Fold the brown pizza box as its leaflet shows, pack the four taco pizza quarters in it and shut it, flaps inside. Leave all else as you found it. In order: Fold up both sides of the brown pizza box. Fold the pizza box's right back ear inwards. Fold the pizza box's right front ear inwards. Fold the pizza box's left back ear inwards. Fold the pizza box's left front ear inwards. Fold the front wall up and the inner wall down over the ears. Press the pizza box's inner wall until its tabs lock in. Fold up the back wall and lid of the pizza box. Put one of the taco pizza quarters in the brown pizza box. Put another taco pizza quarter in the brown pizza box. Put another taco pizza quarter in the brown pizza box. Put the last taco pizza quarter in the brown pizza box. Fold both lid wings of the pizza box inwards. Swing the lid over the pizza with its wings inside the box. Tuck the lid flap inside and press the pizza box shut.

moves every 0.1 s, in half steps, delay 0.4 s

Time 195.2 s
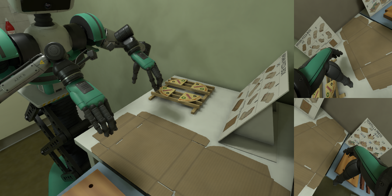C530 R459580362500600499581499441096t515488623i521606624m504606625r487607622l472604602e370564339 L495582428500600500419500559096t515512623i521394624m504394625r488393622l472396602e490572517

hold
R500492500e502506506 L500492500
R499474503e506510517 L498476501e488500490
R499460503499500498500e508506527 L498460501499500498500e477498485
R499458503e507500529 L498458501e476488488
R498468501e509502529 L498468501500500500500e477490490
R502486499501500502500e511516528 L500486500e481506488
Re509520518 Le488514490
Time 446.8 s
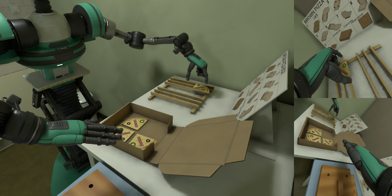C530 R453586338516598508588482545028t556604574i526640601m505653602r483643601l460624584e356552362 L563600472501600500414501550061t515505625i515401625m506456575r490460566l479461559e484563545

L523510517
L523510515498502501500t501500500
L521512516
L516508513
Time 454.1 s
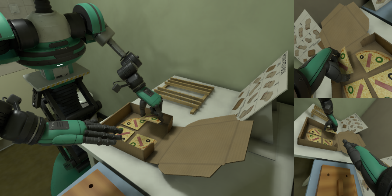C530 R453586338516598508588482545028t556604574i526640601m505653602r483643601l460624584e356552362 L501613403504600497413505550039t515489625i515414626m507456569r490459561l478460556e475584500

L500504500t500498500i500502500m500500501l501501501
Lt500499500m500500502r500501502
L500500500i500502500l500501502
Li500502500l500500501
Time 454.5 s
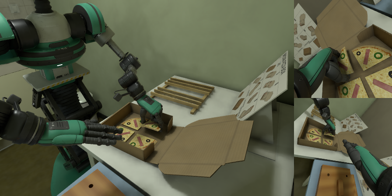C530 R453586338516598508588482545028t556604574i526640601m505653602r483643601l460624584e356553362 L501621403504600497413505550040t515490625i515413626m507457568r490459560l478459555e474586502

Lt500499500i500501500m500500499l500499500
Lt500501500i500501500r500499499
Li500499500l500500499
Lt500501500
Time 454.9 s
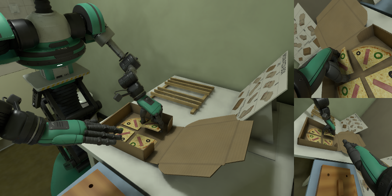C530 R453586338516598508588482545028t556604574i526640601m505653602r483643601l460624584e356553362 L501621403504600497413505550041t515490624i515412625m507457570r490460562l479461556e473586502

Lt500501500i500499500
Lt500506500i500497500m500500501r500501501l501500500
Lt500513500i500491500m500500503r500500502l500500502
Lt501516499i501489499m500500504r500500502
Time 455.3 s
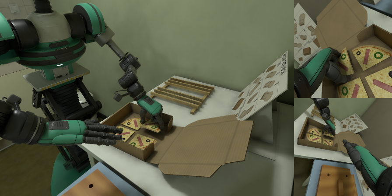C530 R453586338516598508588482545028t556604574i526640601m505653602r483643601l460624584e356553362 L501621403504600497413505550045t515493624i515409625m507457569r490459561l478460556e473586502

Lt501515497m500500504r500500502l500500502
Lt500506499i500499500r500500502l500500502
Lt500499501
Lr500500502
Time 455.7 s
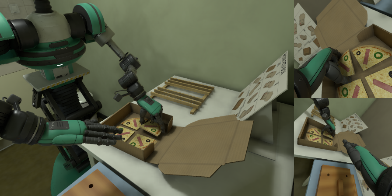C530 R453586338516598508588482545028t556604574i526640601m505653602r483643601l460624584e356553362 L501621403504600497413505550059t515503625i515401625m507457571r490459562l478460557e473586502

Ll501501501
Lm500500501r500501501
hold
hold
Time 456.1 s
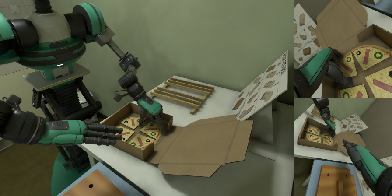C530 R453586338516598508588482545028t556604574i526640601m505653602r483643601l460624584e356553362 L501621403504600497413505550070t515511623i515397625m507457574r490459565l478460559e473586502

hold
hold
hold
hold
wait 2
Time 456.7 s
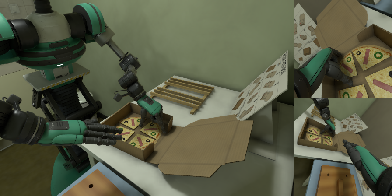C530 R453586338516598508588482545028t556604574i526640601m505653602r483643601l460624584e356553362 L501621403504600497413505550067t515509624i515398625m507457574r490460566l479461560e473586502

hold
hold
hold
L500494500
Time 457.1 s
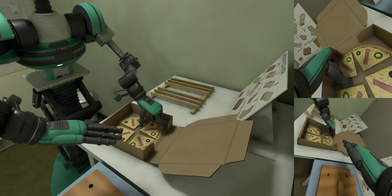C530 R453586338516598508588482545028t556604574i526640601m505653602r483643601l460624584e356553362 L501621403504600497413505550067t515509624i515398625m507457574r490460566l479461560e473586502

L500460500
L501424502
L504410505499502498500
L505420509502506499500
L515438518502514499500e527476515
L525456527500524500500
L532470535497530499500
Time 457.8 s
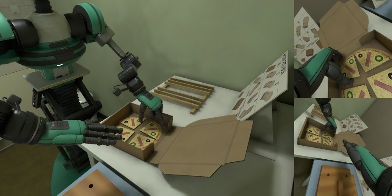C530 R453586338516598508588482545028t556604574i526640601m505653602r483643601l460624584e356553362 L501612403504600497413506550067t515509624i515398625m507457575r490460566l479461560e475585501

L536478538497532499500
L536480540499532498500
L536478540499532498500
L536478540498532501500
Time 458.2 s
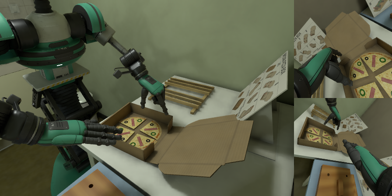C530 R453586338516598508588482545028t556604574i526640601m505653602r483643601l460624584e356552362 L505599407505600496419506558067t515509624i515398625m507457575r490460566l479461560e480580504

L533480537498530501500
L519486523499520498500
L507494508
hold
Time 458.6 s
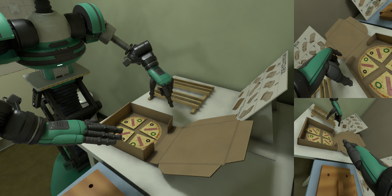C530 R453586338516598508588482545028t556604574i526640601m505653602r483643601l460624584e356552362 L512594415505600494435508576067t515509624i515398625m507457575r490460566l479461560e484576516

hold
hold
B501500501
B502499502
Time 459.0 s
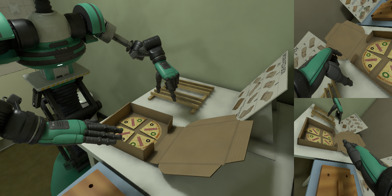C530 R453586338516598508588482545028t556604574i526640601m505653602r483643601l460624584e356552362 L517591420505600493448509585067t515509624i515398625m507457575r490460566l479461560e486573523

B504499504
B505498505
B506498505
B506498506
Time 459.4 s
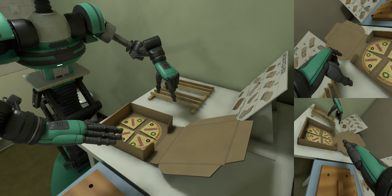C530 R453586338516598508588482545028t556604574i526640601m505653602r483643601l460624584e356552362 L517591420505600493447509585067t515509624i515398625m507457575r490460566l479461560e486573523

B507498507
B508498508
B509497509
B510497510
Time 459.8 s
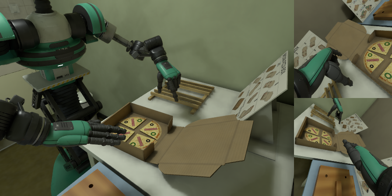C530 R456586337516598508587482546028t556604574i526640601m505653602r483643601l460624584e358552360 L519591420505600493446509584067t515509624i515398625m507457575r490460566l479461560e486573522

B510497510
B510497509
B510497510
B510497510
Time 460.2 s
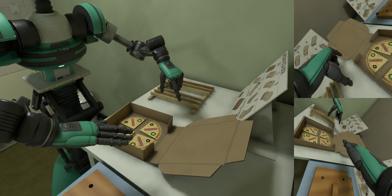C530 R461586336516598509586482548028t556604574i526640601m505653602r483643601l460624584e363552357 L522591420505600493444509583067t515509624i515398625m507457575r490460566l479461560e487573522

B510497510
B509497509
B509497509
B509497508
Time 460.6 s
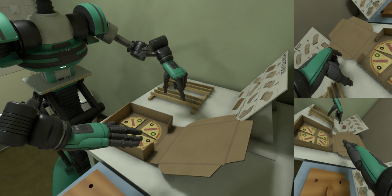C530 R468586334515598509584482550028t556604574i526640601m505653602r483643601l460624584e369552352 L526591420505600493442509581067t515509624i515398625m507457575r490460566l479461560e488573521

B508498508
B507498507
B506498506
B505498505
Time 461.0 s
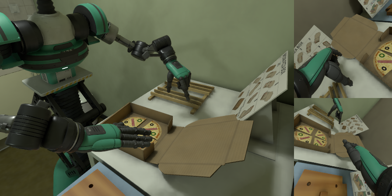C530 R474586333515598510583482553028t556604574i526640601m505653602r483643601l460624584e375552348 L530591421506600494440508579067t515509624i515398625m507457575r490460566l479461560e489573520

B504499504
B503499503
hold
hold
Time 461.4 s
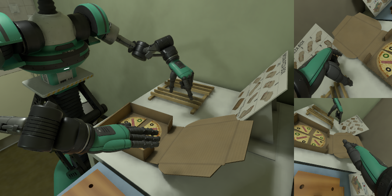C530 R479586332515598510582482555028t556604574i526640601m505653602r483643601l460624584e379552345 L533591421506600494438508578067t515509624i515398625m507457575r490460566l479461560e490573519

hold
hold
hold
hold
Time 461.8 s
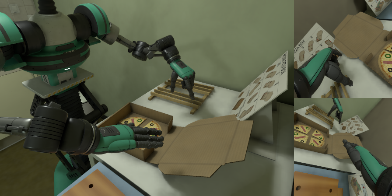C530 R481587332515598510581482555028t556604574i526640601m505653602r483643601l460624584e381552344 L534591421506600494437508577067t515509624i515398625m507457575r490460566l479461560e490573519

hold
hold
hold
hold
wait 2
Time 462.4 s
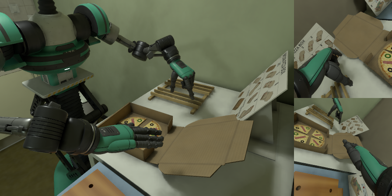C530 R481586332515598510581482555028t556604574i526640601m505653602r483643601l460624584e381552344 L534591421506600494437509577067t515509624i515398625m507457575r490460566l479461560e490573519

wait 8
Lt500501500i500498500
Lt500503499i500497499
hold
hold
hold
hold
hold
hold
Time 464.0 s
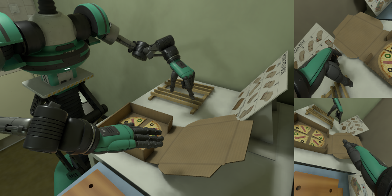C530 R481586332515598510581482555028t556604574i526640601m505653602r483643601l460624584e381552344 L534591421506600494437509577070t515511623i515397624m507457575r490460566l479461560e490573519

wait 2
Rr499501498l500501498
Rt509494503i499499500m499495505
Rt522470518i495489510m499465521r500482513l500498503
Rt516440537i491475518m499414513r503434517l505463520
Rt485416545i491471518m502400472r507404487l515427507
Rt446412533i494478511m503429451r507420453l518422475
Rt444437515r505462451l509451458
Rt466466500l506486467
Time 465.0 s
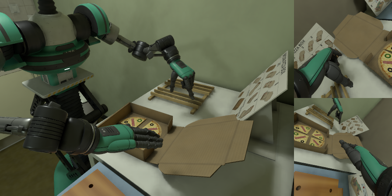C530 R481586332515598510581482555028t571589584i523632609m504633618r483633610l460622587e381552344 L534591421506600494437509577070t515512623i515397624m507457575r490460566l479461560e490573519

Rt489487497m500499496r500499493l504499490
Rt493495498r500501495l502501495
hold
hold
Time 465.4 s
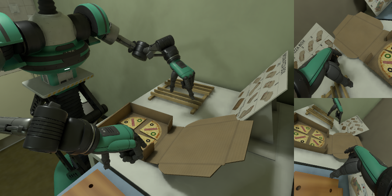C530 R481586332515598510581482555064t525495625i515605624m506544576r490540572l477538568e381552344 L534591421506600494437509577070t515512623i515396624m507457575r490460566l479461560e490573519

hold
hold
hold
hold
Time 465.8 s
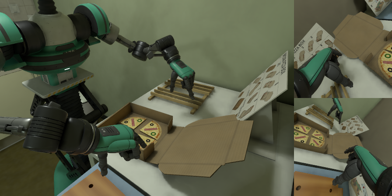C530 R481586332515598510581482555072t516487623i515605624m506543574r490540566l479539560e381552344 L534591421506600494437509577070t515512623i515396624m507457575r490460566l479461560e490573519

R510496503495496493500t500511502i500489502 L505494492498512490500t500489502i500505501
R521492505490492485500t500516502i500483500 L511488485495524481500t500485501i500511501
R526490507488490481500t500516499i500483496 L513486482493528477500t500484498i500512501
R526488507488490481500t500512493i500487489 L513488482493528477500t500488492
R524488506488490481500t500511486i501489484 L513488482493528477500t500488485i500508491
R524490506488490481500t501510484i500497492 L513486482493528477500t500490485i500509486
R526490505488490481500t500505491i500497493 L513486482495528476500t500495491i501510483
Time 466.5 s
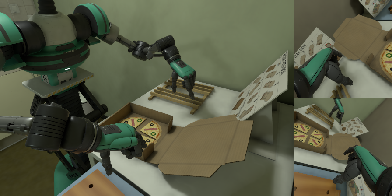C530 R483586332520598507579480558058t515496624i515595625m506543574r490540566l479539560e382553344 L535590420512599491445514582059t515503624i515402626m507457575r490460566l479461560e490572520

R526490505488490481500i499500499 L514488482495528476500t500496497i500504498
R524492506487490482500t499503500i500496499m500500499r500500499l500500499 L515488484494530479500t501488497i501510503m500500497r500500498l500499498
R524492506487490482500t500501499i500499500m500501500r500499500l500500499 L513488484494530479500t500499500i500501499m499500500r499500500l500499500
R526490507488490481500t500505499i500496499m500500499r500500499l500500499 L513488482493528477500t501493499i502510492m500500498r500500499l500500499
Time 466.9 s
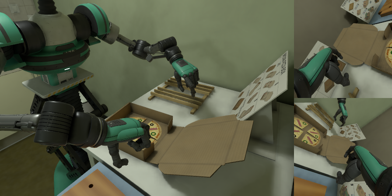C530 R489583333533594500571475566034t516512612i516579610m506543574r490540566l479539560e383555345 L538587415526595483467525591035t516487611i515417619m507457575r490460566l479461560e490571521

R526490505489490483500t501507499i501494498m500500497r500500497l500500497 L513488482493528477500t500506500i499493497m500500501r500500501l500500501
R524492506489490483500t500500499i500501499m500500501r500500501l500500501 L514488482493530477500t500503500i499495500
R526490505488490481500m500500501 L515488484493530477500t500506500i500495499
R526492505488490481500t500496499r500500502l500500502 L515488484493528477500
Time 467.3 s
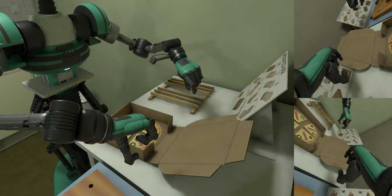C530 R495581334546589495562473574029t515516609i516577609m506543574r490540565l479539559e385556346 L542584411537589473492532594022t516478607i516426615m506457573r490460565l479461559e492569521

R524492506488490481500 L515488484493528477500i500501497
R524492506488490481500 L514488482495528476500
R525490503488490481500 L514488482495528476500
R526492505487490483500 L515488484495530476500
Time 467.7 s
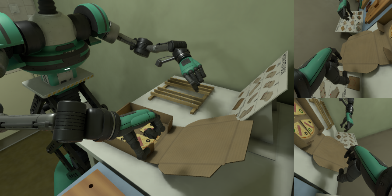C530 R501579335558581491552472581027t516518607i516576608m506544574r490540566l478539559e388558348 L545581407545580460519535592028t516483607i516422610m506457574r490460566l478461559e493568520

R526492505487490483500e517500506 L517488483493530477500
R526492505488490481500e518500508 L517488483493528477500
R525490503488490481500 L517488483495528476500
R526490505488490481500 L517486483495528476500
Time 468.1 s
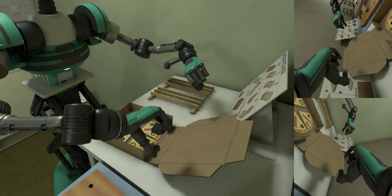C530 R507577336569571490542472587029t516516607i516578608m506544574r490540566l478539560e391560350 L549579402548570447543533584030t516484607i516423607m506457574r490460566l478461559e494568515

R523494504489490483500 L515490484494526479500
R516496503494494489500 L509492490496518484500
hold
hold
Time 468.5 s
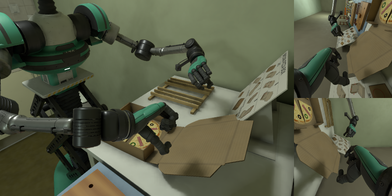C530 R513575337579560489531476592029t516516607i516578608m506544574r490540566l478539560e395560352 L553576398546560434565527571030t516484607i516423607m506457574r490460566l478461559e495568507

hold
hold
L500502500
R500512500e505526509 L502514499e496522491
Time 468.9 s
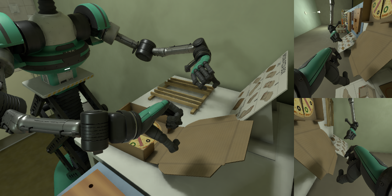C530 R517574337584553490525478594029t516516607i516578608m506544574r490540566l478539560e399560353 L555574395543553427577521560030t516484607i516423607m506457574r490460566l478461559e496567500

R501530502e515560516 L502530499501500502500e493552481
R503550501e517580517 L500550500e492574479
R504556499e516582515 L502554499e491576482
R502552499e514576514 L502552499e494572485
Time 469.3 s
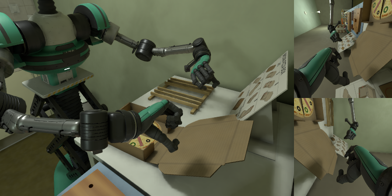C530 R517574337584553490525478594029t516516607i516578608m506544574r490540566l478539560e399560353 L554574396543553427577521561030t516484607i516423607m506457574r490460566l478461559e496567501

R498542501500500500500e512568508 L500542500e498564488
R497534503e510564505 L498534501e501560491
R498522501e509560501 L498524501e503558492
R500508500499500498500e511548500 L498508501e503546492
